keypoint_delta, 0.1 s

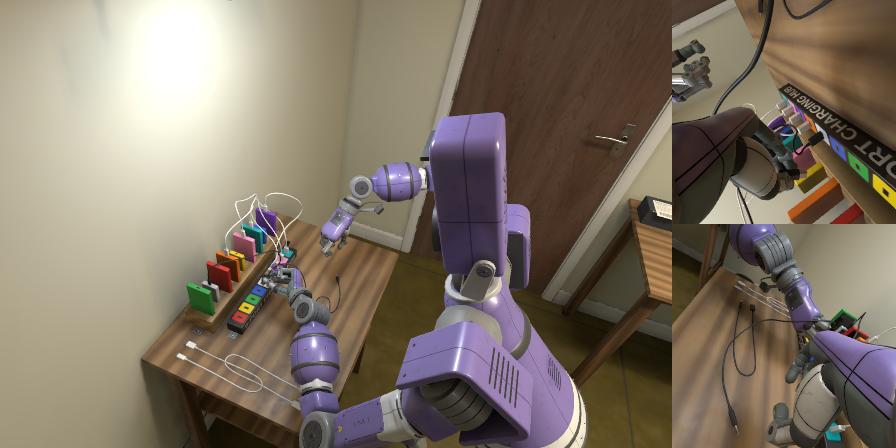R 70 929 914, -3 100 -3, -67 -4 -74, 16, tips 18 25 107, 17 69 108, 6 44 74, -10 40 66. L -121 934 795, -91 19 38, -41 -17 -90, 1, tips 12 -39 124, 24 -53 125, 9 -57 125, -11 -43 55. Base. Camera 1049, 5 66 75, 100 -8 0

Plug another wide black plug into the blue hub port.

R500500499497500498503500504t500499501m500500500r500500499 L487505515505522497501517490t508464481i496515493m496519490r500500500 B500500500
